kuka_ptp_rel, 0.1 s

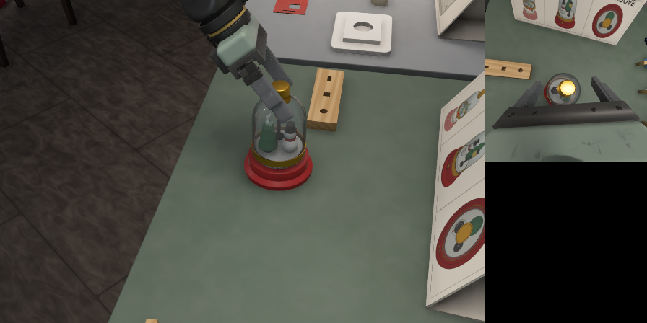R joints -66 42 -31 105 -35 17 -114, 550 330 139, 61 -8 -79, 14 -97 21, 100. Torso joints 509. Camera 643 -350 633, -17 72 -67, 98 20 -2

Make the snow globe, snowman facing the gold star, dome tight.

PTP_REL {A1 7.02, A2 -0.83, A3 7.14, A4 -2.84, A5 5.73, A6 5.12, A7 -10.90}
GRIP(86.2)
